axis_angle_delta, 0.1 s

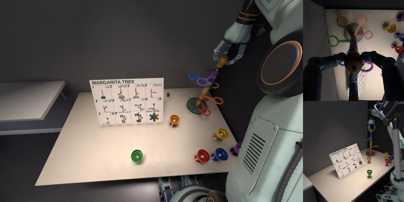R 505 -167 386, 0 0 -100, -87 49 0, 36, tips 0 -26 146, 23 13 147, -22 13 146. Base. Camera 56 205 665, 62 -4 -79, -6 -100 0

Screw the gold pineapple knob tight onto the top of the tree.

position: 0.0 0.1 -0.2; rotation: 0.03 0.99 -0.12 0.2; gripper: 2.2; thumb: 0.0 1.1 -0.4; index: -1.4 -0.9 -0.6; middle: 1.3 -0.8 -0.5
base: 0.0 0.0 0.0
